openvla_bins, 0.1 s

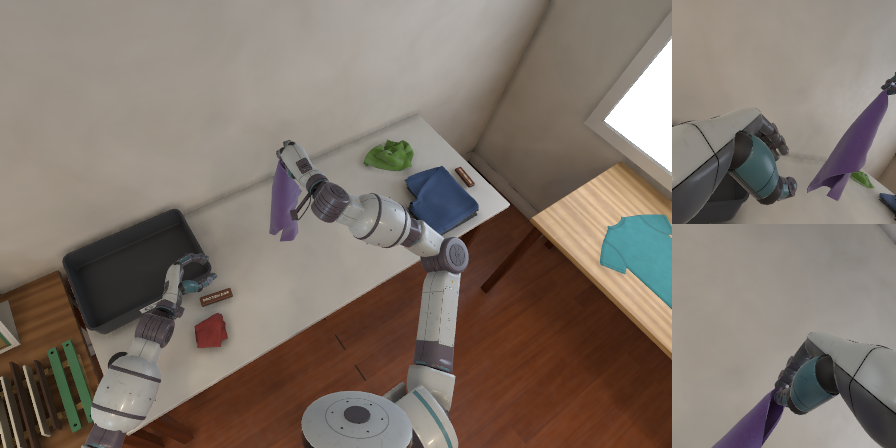R -158 -204 1283, -39 -26 89, -33 -86 -40, 0, tips 22 47 153, 30 64 155, 6 58 153. L -416 143 1356, 62 -21 75, 51 84 -19, 40, tips 22 -28 153, 30 -89 154, 6 -89 155. Base. Camera 1546, 8 -54 -84

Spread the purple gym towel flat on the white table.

128 128 128 128 128 128 1 128 128 128 128 128 128 128 128 128 128 128 128 128 128 128 86 128 128 128 128 128 128 128 128 128 128 128 128
